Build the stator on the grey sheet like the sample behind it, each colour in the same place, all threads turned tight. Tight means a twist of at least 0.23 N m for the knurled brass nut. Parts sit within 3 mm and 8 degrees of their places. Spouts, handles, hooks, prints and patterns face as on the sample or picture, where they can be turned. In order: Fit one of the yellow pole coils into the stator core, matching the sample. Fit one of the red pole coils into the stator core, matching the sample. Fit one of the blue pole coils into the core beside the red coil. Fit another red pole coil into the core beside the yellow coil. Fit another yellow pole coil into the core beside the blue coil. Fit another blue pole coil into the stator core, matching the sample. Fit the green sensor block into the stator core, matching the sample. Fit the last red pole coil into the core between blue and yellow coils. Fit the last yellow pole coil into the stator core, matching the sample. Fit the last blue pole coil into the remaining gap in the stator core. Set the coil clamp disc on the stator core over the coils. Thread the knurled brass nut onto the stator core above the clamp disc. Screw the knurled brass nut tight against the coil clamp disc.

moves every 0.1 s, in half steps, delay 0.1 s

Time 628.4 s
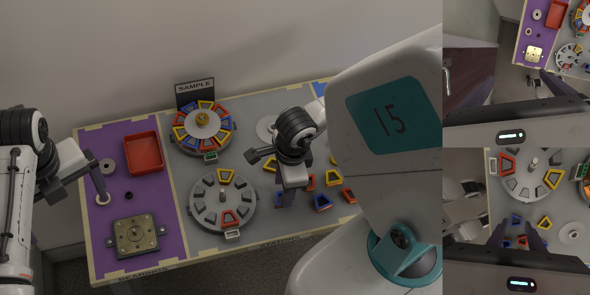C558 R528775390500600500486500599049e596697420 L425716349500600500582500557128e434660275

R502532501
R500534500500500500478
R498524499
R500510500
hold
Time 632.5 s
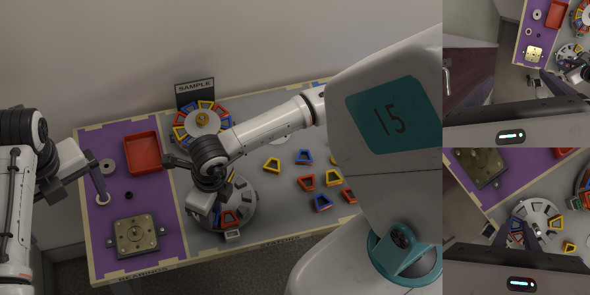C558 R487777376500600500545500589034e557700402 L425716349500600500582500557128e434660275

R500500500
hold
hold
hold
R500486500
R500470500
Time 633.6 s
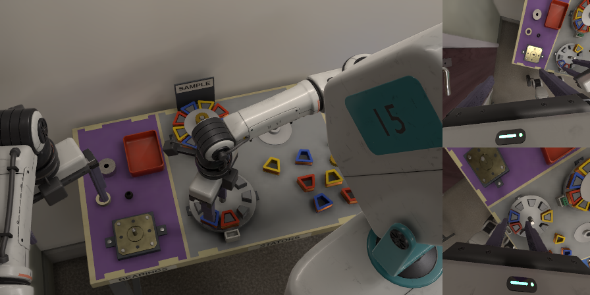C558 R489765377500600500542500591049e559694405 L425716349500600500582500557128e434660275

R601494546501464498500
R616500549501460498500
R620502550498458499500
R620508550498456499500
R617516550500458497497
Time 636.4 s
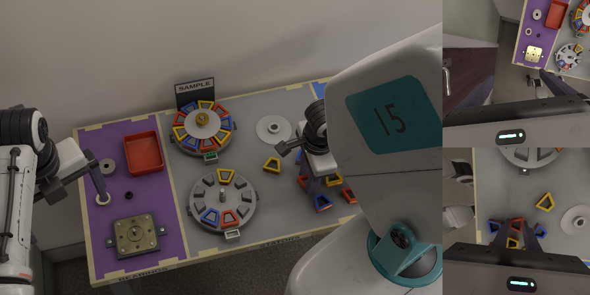C558 R544782400500600500477500597034e615699419 L425716349500600500582500557128e434660275

hold
R498486499
R494470498500504500500
R474448498500520500500
R448436496500538500500
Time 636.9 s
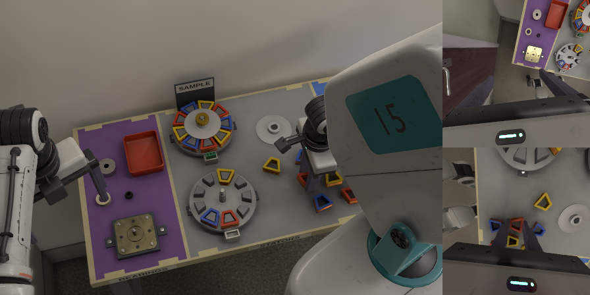C558 R543778400500600500481500598034e615698420 L426716349500600500582500557128e434660275

R414446495500562500500
R388462493500582500500
R376480492500590500500
R379494492502588501500
R405504494500570503500e414502475
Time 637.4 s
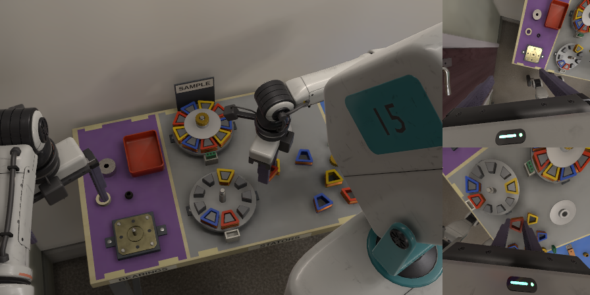C558 R515767399501600499547500588034e591695419 L425716349500600500582500557128e434660275

R435512496502550504500
R466516499503526502500
R487518500502508501500
R499512502
R502506501
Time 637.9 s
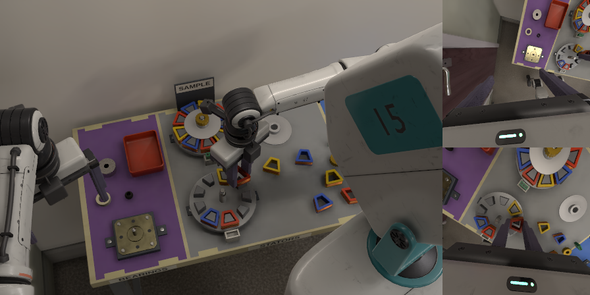C558 R503770398500600500573500569034e576697414 L425716349500600500582500557128e434660275

R502502501500500500500
R500502500
hold
hold
R502506501
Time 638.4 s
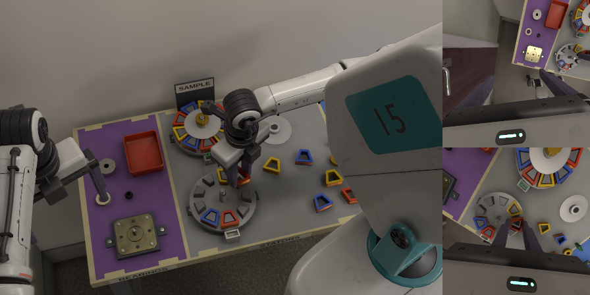C558 R503771398500600500573500569034e576697414 L425716349500600500582500557128e434660275

R503512500
R503518500
R500520500
R500520500
R500520500500500500515
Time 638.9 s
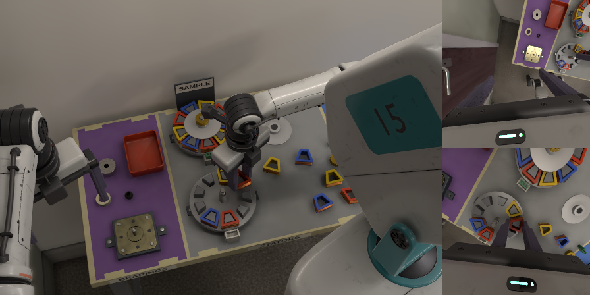C558 R503775398500600500573500569034e576699414 L425716349500600500582500557128e434660275

R500512500
R500504500
hold
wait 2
R500492500
R502482501
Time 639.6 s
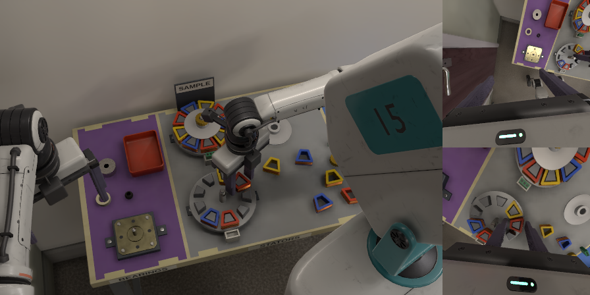C558 R503777398500600500573500569049e576701414 L425716349500600500582500557128e434660275

R506472505500496500500
R518470513500488500500
R542480531500472500500
R565492546500456500500
R576504552498448499500
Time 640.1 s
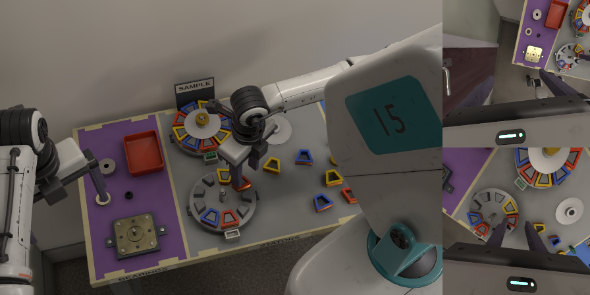C558 R508771401500600500565500576049e582697416 L425716349500600500582500557128e434660275

R572512551498450499500
R549516534500466500500
R526516519500482500500
R510512507
R503506502
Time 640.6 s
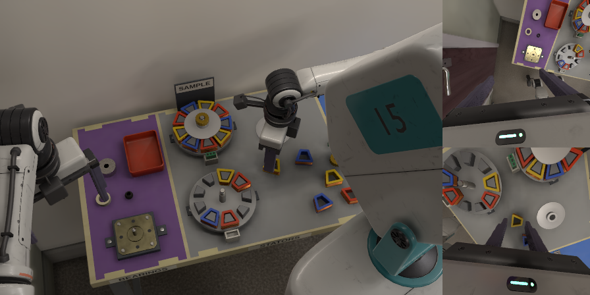C558 R524774412499600500533501594049e598697420 L425716349500600500582500557128e434660275

R500502500
hold
hold
R500512500
R503524500
R503532500
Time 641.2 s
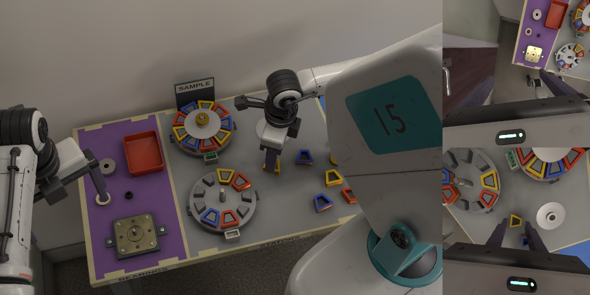C558 R524776412500600500533500594049e598698420 L425716349500600500582500557128e434660275

R500534500500500500478
R498524499
hold
hold
R500500500
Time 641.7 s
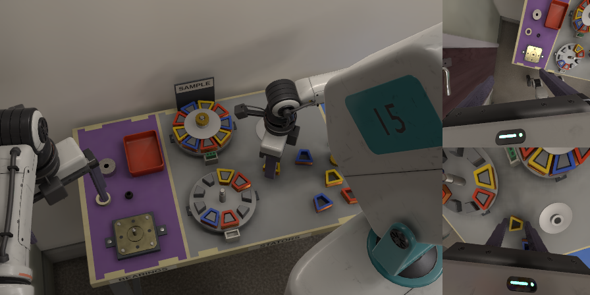C558 R524782412500600500533500595048e598701419 L425716349500600500582500557128e434660275

hold
hold
R500500500500500500492
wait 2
R500484500
R495464496500502500500
R480438487500512500500
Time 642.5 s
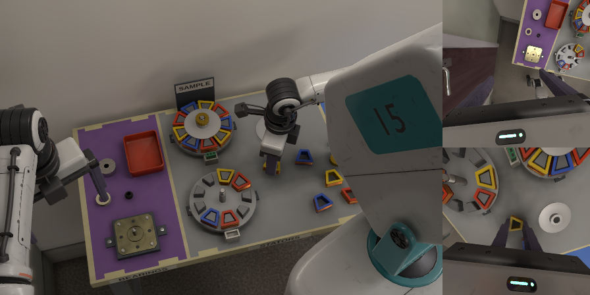C558 R524780412500600500533500594034e598701419 L425716349500600500582500557128e434660275

R460422473500522500500
R434426455501536498500
R410440440501548498500e401470478
R399462432500554500500e392480467
R397482430500556500500e394494455
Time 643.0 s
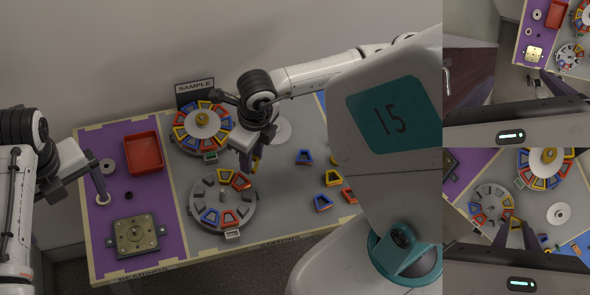C558 R507762401500600500561500579034e583693417 L425716349500600500582500557128e434660275

R399498432499556502500e401498448
R405508436500552503500e410506443
R424522451502542501500e430512447
R448536466500528503500e454520461
R473540482500514503500
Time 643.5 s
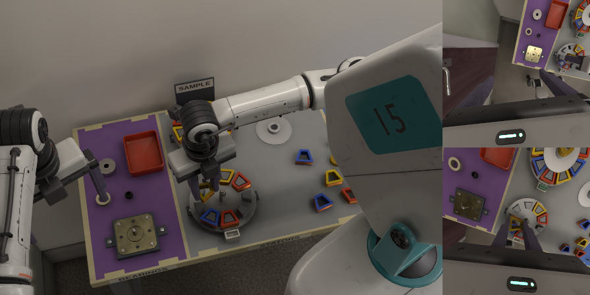C558 R484763385501600500589499546034e556693403 L425716349500600500582500557128e434660275

R491534496
R499524502500502500500
R500512500
hold
hold
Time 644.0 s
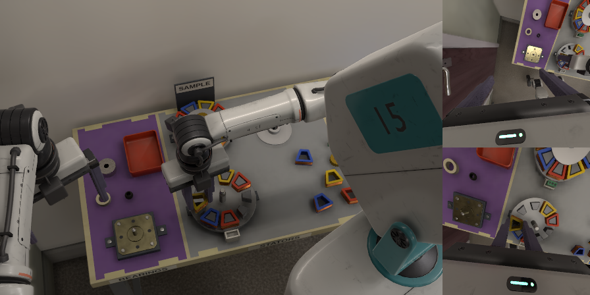C558 R480771383500600500592500539034e553697399 L425716349500600500582500557128e434660275

hold
R502506501
R503512500
R503518500
R501520498
R500520500
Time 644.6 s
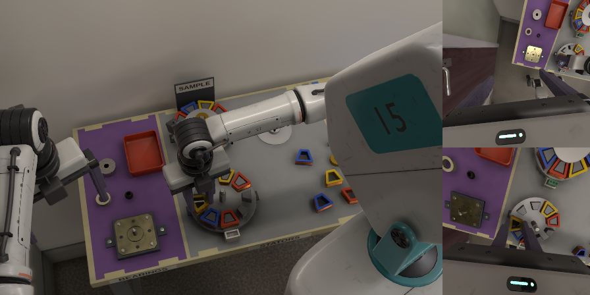C558 R481773383500600500592500539034e554699399 L425716349500600500582500557128e434660275

R500520500499500502515
R500512500
R500504500
hold
hold
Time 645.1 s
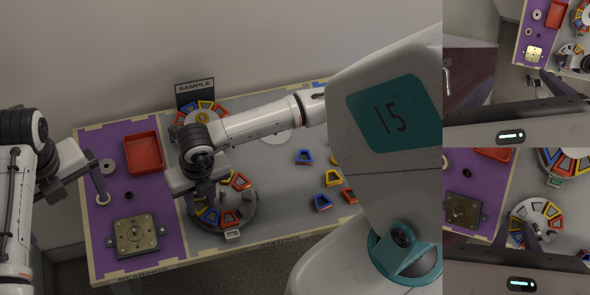C558 R481777383500600499592500539034e554701399 L425716349500600500582500557128e434660275

R500500500
hold
hold
R500488500
R500472500
R500456500
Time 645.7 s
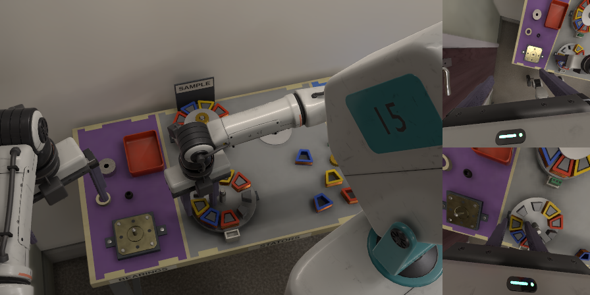C558 R481776383500600499592500539049e554700399 L425716349500600500582500557128e434660275

R503448500
R506456505501496498500
R519472512501490498500
R545486526500476500500
R576496545500462500500
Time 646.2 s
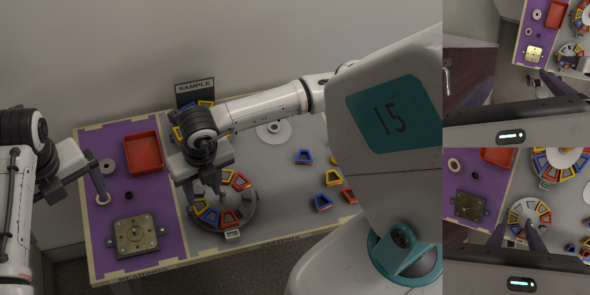C558 R483765384500600500590500543049e556694402 L425716349500600500582500557128e434660275

R600502557500452500500
R612502564500444500500
R618500566498442499500
R620500567500442497500
R618504569500440497500
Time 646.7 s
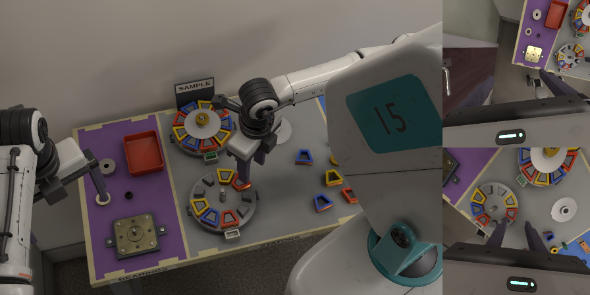C558 R510765399499600500562500579049e583693417 L425716349500600500582500557128e434660275

R617510568498442499500
R606524559498448499500
R587536550501456498500
R556540532501470498500
R530534517501484498500
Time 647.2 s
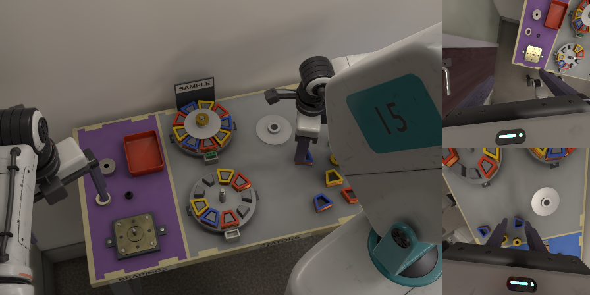C558 R539770416499600500515500599049e615694420 L426716349500600500582500557128e434660275

R511522506
R502510501
R499504502
R500502500
hold
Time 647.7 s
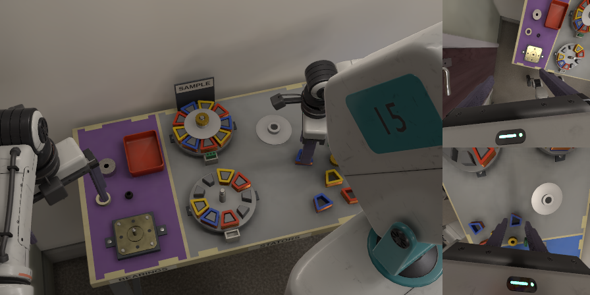C558 R543775418500600500508500600049e618696419 L425716349500600500582500557128e434660275

hold
R500512500
R500524500
R500532500
R502532501500500500478
R500522500
